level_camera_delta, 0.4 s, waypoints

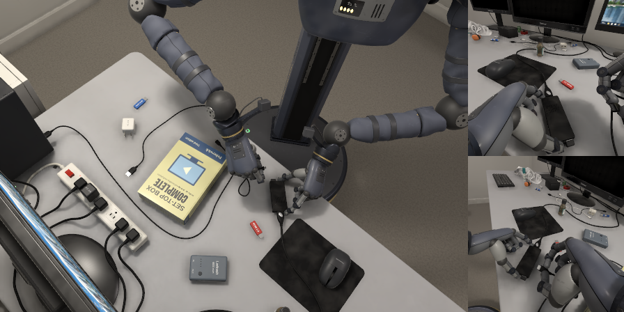R 137 949 469, 47 88 6, 9 2 -100, 0, tips 19 36 107, 21 55 107, 7 45 63, -10 43 56, -22 42 51. L 214 1013 428, -64 76 -11, -11 5 99, 61, tips 15 5 124, 15 -97 125, 7 -45 63, -10 -43 56, -22 -42 51. Base. Camera 1028, 6 88 48, 100 -7 0

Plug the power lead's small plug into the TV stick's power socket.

R473557479504508501501t503513492i500490494m500500500r500500500l500500500 L499494503485500499485t499467500i502532500m500500500r500500500l500500500 B500500500
